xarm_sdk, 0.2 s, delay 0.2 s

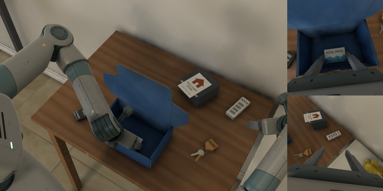R 771 -326 140, 40 40 -83, 71 -71 0, 88. L 476 45 30, 40 4 -91, 10 -99 0, 89. Base. Camera 28 -381 1157, 46 36 -81, 61 -79 0
right.set_servo_cartesian([770.8, -326.4, 139.8, -180.0, -34.1, 44.9])
right.set_gripper_position(584)
left.set_servo_cartesian([475.7, 44.5, 30.3, -179.9, -23.8, 5.9])
left.set_gripper_position(590)
base.move(0.0, 0.0, 0.0)

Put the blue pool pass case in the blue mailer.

right.set_servo_cartesian([770.8, -326.5, 139.9, -180.0, -34.0, 44.9])
left.set_servo_cartesian([476.1, 44.6, 23.5, -179.9, -23.8, 5.9])
left.set_gripper_position(689)
